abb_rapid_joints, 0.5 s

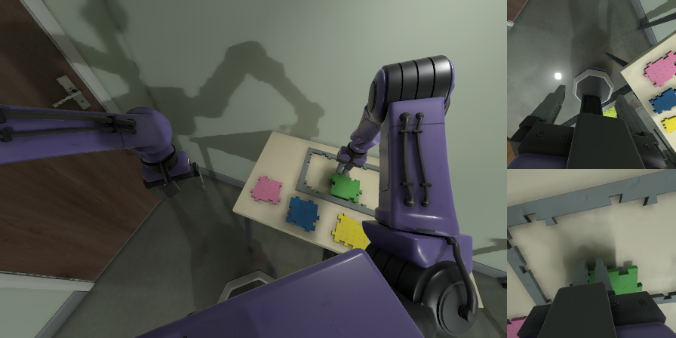R joints 128 17 -36 95 43 -41 -9, 429 -539 35, 3 -2 -100, -66 -75 0, 17. L joints 163 3 29 115 4 -62 51, 414 90 227, 0 0 -100, 0 -100 0, 94. Torso joints 710. Base. Camera 121 -24 639, 58 -19 -79, -31 -95 0
T_ROB_R: MoveAbsJ [128.0,16.9,-35.5,95.0,42.8,-41.1,-9.3], vmax, fine, tool0;
T_ROB_R: g_MoveTo 16.8;
T_ROB_L: MoveAbsJ [163.3,2.8,28.5,114.7,3.6,-61.5,51.5], vmax, fine, tool0;
T_ROB_L: g_MoveTo 94.0;
Set_torso [710.1];
Set_base [0.0,0.0,0.0];

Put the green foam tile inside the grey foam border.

T_ROB_R: MoveAbsJ [127.4,17.7,-35.1,94.5,42.9,-41.0,-9.6], vmax, fine, tool0;
T_ROB_R: g_MoveTo 0.0;
